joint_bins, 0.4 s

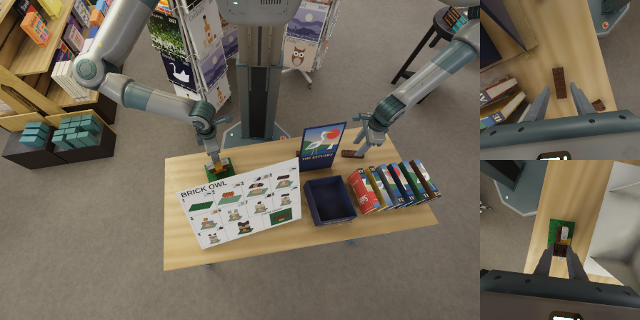R joints 59 35 -96 113 -124 79 -32, 455 -139 139, 0 -1 -100, 91 42 0, 31. L joints 40 76 -96 113 -131 48 -35, 318 472 66, 0 0 -100, -100 -2 0, 52. Torso joints 919. Base. Camera 863 59 910, -46 -10 -88, -12 99 -5

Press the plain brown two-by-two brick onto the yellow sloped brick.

126 115 119 123 113 145 141 1 128 128 128 128 128 128 128 103 128 128 128 128
